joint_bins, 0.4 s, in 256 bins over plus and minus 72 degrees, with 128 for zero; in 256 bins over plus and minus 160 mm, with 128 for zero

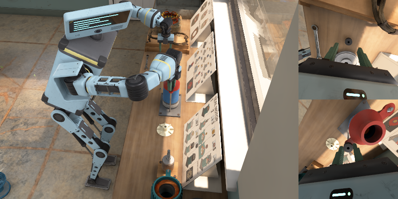R joints 128 18 -96 86 -77 88 -84, 522 -52 210, -1 1 -100, 48 88 0, 28. L joints 99 80 -83 101 -95 82 113, 438 495 80, 0 0 -100, 100 3 0, 59. Torso joints 420. Base. Camera 581 -1389 1360, -10 72 -68, 99 13 0

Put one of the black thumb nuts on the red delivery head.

129 128 126 129 128 126 163 0 128 128 128 128 128 128 128 136 128 128 128 128
